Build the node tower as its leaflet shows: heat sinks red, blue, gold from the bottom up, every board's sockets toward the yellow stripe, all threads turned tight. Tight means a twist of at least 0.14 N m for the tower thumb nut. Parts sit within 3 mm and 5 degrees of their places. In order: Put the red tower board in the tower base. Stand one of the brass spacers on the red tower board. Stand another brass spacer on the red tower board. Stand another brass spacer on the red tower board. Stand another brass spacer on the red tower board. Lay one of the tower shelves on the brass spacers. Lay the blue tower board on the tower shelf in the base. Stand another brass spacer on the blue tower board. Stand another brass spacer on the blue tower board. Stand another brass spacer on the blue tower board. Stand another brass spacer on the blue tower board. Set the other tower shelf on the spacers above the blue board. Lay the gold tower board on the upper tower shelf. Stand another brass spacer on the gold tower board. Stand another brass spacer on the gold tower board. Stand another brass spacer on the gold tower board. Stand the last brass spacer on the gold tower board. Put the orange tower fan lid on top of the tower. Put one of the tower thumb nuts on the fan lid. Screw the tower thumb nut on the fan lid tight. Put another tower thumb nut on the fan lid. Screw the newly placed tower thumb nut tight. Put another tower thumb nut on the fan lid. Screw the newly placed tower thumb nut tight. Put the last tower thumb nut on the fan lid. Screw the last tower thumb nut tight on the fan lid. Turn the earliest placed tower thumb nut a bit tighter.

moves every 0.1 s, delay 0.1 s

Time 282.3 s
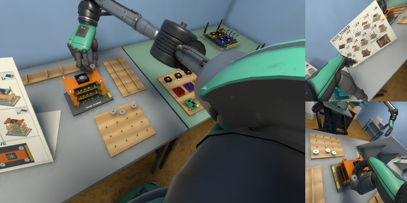C551 R450589361500600497474497404029t515525624i524569625m506569625r490540566l479539559e517546336 L376566221501600500530500405096t515512623i521394624m504394625r487393622l472396602e428510128 E454546

hold
hold
R499500501t500504500i500496500m500496500
hold
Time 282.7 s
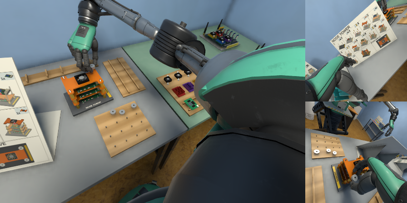C551 R450589361500600497474497404029t515525624i524569625m506569625r490540566l479539559e517546336 L376566221500600500530500404096t515512623i521394624m504394625r487393622l472396602e428510128 E454546

R500500501t500504500i500496500m500496500
R500500500500503500500t500504500i500496500m500496500
R500500500500516500500t500502500i499499500m500499500
R501500500501531500500t500506498i499498499m500498499r500501498l500500499
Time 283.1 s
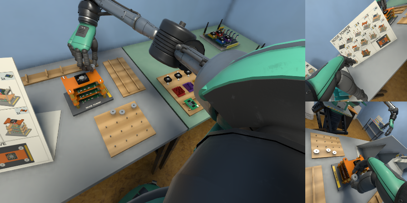C551 R450589362500600497472498404020t516530624i524564625m506564625r490540566l479539559e517546336 L376566221500600500530500404096t515512623i521394624m504394625r487393622l472396602e428510128 E454546

R502499501501543500500t501510497i499496499m500497499r500500497l500500497e554514506
R502499500500550500500t501510497m500497499r500500497
R501498499500552501500i500495499m500496499r500500497l501500497
R500499499501552501500m500495498r500500497
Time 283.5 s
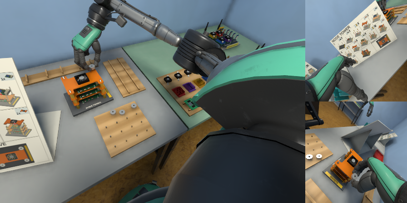C551 R450590362500600499424499435015t515533623i524563625m506563625r490540563l479539557e536552338 L376566221500600500530500404096t515512623i521394624m504394625r487393622l472396602e428510128 E454546

R500499499501552501500r500500497l501501498
R500499499500551501500t502508498i499495498r500500497l500500498
R500499499500550501500l500500498
R499499499500550501500r500501497l500500498
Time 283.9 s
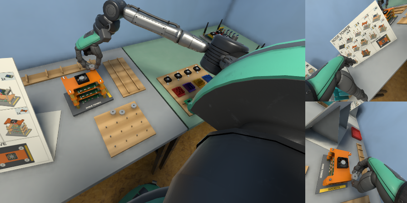C551 R450590361499600500400499505014t514533623i524562625m506562624r490540560l479540554e554552337 L376566221501600500530500404096t515512623i521394624m504394625r487393622l472396602e428510128 E454546

R499498499500551501500
R499498500500553500500
R498499500500554500500r499501499l500501499
R498499500501553500500
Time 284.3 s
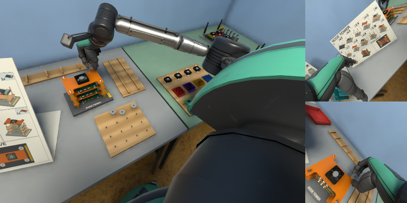C551 R450590361499600500430499571014t514533623i524562624m506561624r491541557l479540552e553553336 L376566221500600500530500404096t515512623i521394624m504394625r487393622l472396602e428510128 E454546

R499499500501549499500
R499499500500543499500i499496499m500497499r500502499l500501499e458507498
R499499500500528499500
hold
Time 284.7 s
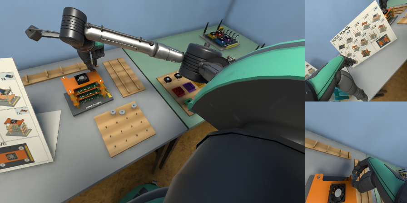C551 R450590361499600501492498600014t514533624i524561624m506561624r490542556l478541551e537558336 L376566221500600500530500405096t515512623i521394624m504394625r487393622l472396602e428510128 E454546

Rt504509498
R500499500
Rt504508498i499497499
R500498500500487499500t501503499i500499500m500499500
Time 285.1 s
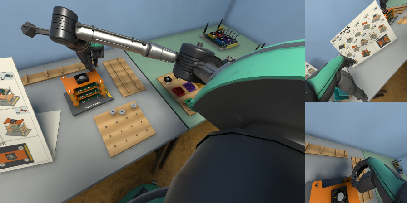C551 R450589361500600502502498600014t514533624i524561625m506561624r490543556l478542551e534558336 L376566221500600500530500404096t515512623i521394624m504394625r487393622l472396602e428510128 E454546

R500497501500471500500t499500500i500501500m500501500
R500496501499458500500t499499500
R501496501499451500500t499499500i500502500m500502500
R502497501500448500500t499499499i500503500m500502500
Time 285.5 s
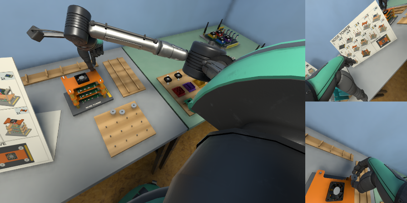C551 R450589361500600501466499594017t514530624i524562625m506563625r490543556l478542551e543556337 L376566221501600500530500404096t515512623i521394624m504394625r487393622l472396602e428510128 E454546

R502497501500448500500t499498499i500503500m500503500e531485500
R501498501499448500500m500503500
R501498501499449501500t501497500i500502500m500503500r500499502l500499501
R500500501499449501500t501498501i500502501r500498506l501498505
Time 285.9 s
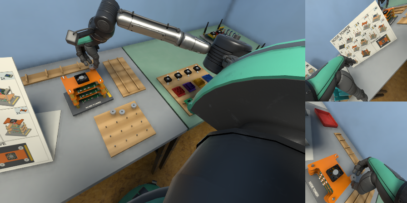C551 R450587361500600501411499545022t513528623i524565625m506566625r490543556l478542551e555551337 L376566221501600500530500404096t515512623i521394624m504394625r487393622l472396602e428510128 E454546

R500500501499450500500r500499504l500498504
R500501501499449500500t501499501r500497504l501499506
R500501501499448501500i500501500r500499505
R499503500499447501500l501500504
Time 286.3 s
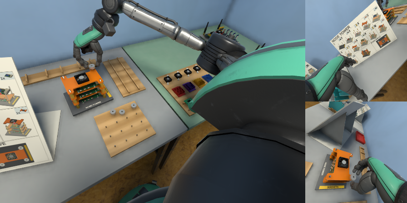C551 R450587361499600500404499473027t514526624i524567626m506567625r490541561l478539556e549552338 L376566221500600500530500404096t515512623i521394624m504394625r487393622l472396602e428510128 E454546

R499503499499447500500l500500502
R499503499500451500500r500500502
R499502499500456500500r500500501
R500501499500469499500
